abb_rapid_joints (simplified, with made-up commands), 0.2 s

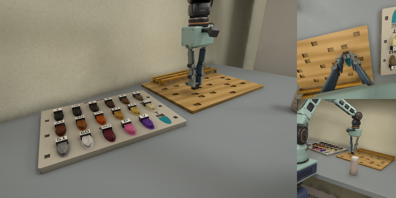R joints -15 42 -41 89 30 62 150, 552 -119 67, -3 1 -100, 7 100 0, 23. Torso joints 352. Base. Camera 156 405 275, 73 -56 -40, -62 -78 -4
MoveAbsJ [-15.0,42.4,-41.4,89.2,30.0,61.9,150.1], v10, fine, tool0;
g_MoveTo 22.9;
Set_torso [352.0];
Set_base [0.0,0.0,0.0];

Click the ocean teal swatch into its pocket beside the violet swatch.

MoveAbsJ [-15.7,39.9,-39.8,89.8,27.0,62.2,142.3], v100, fine, tool0;
g_MoveTo 0.1;
